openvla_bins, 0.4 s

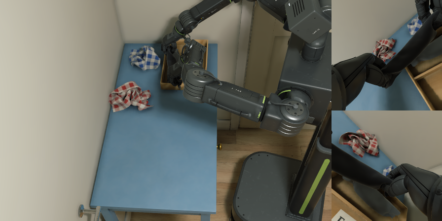R 23 -266 1787, 13 60 79, -99 5 12, 0, tips 14 38 102, 18 51 106, 4 50 105, -10 45 103, -23 47 92. L 51 -134 1683, 16 60 79, 99 -11 -12, 0, tips 15 -39 101, 18 -52 105, 4 -49 104, -10 -46 103, -23 -47 92. Base. Camera 2154, -8 -60 -79

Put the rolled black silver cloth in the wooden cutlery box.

128 128 128 128 128 128 0 128 128 128 128 128 128 128 128 128 128 128 128 128 128 128 128 128 128 128 128 128 0 128 128 128 128 128 128 128 128 128 128 128 128 128 128 128 128 130 124
